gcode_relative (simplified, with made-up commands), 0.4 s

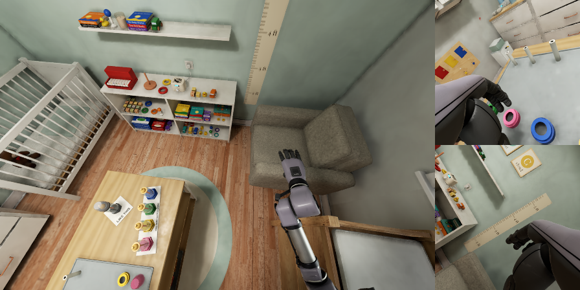R 408 -369 1163, 42 -38 -82, 89 2 45, 96, tips 15 -12 123, 26 105 124, 5 106 125, -16 106 122, -40 102 103. L -30 519 926, 0 0 -100, 54 -84 0, 66, tips 15 -6 124, 24 -87 126, 5 -87 126, -11 -40 66, -27 -38 60. Base. Camera 224 -12 1800, 48 -9 -87, -19 -98 0

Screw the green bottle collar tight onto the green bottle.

T2 G91 G1 X-78.8 Y37.2 Z-34.4 A0.1 B-0.3 C3.6 S66.0
